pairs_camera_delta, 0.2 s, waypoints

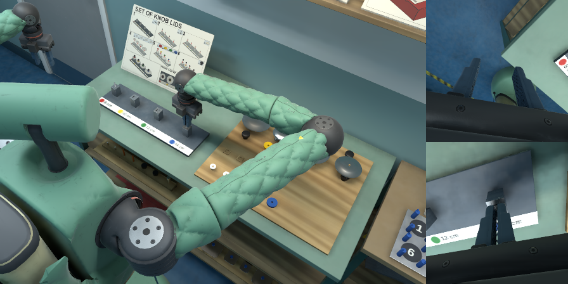R -100 -76 1405, -4 63 77, 80 49 -36, 4. L -679 -324 1451, -4 64 77, 99 11 -4, 48. Base. Camera 1124, 4 -64 -77

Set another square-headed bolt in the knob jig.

R: position x=+0 y=+2 z=+2 grip=+16 | L: position x=+0 y=+0 z=+0 rotation rx=+0.2 ry=+0.4 rz=+0.6 | base forward=+0 left=+0 turn_left=+0.0
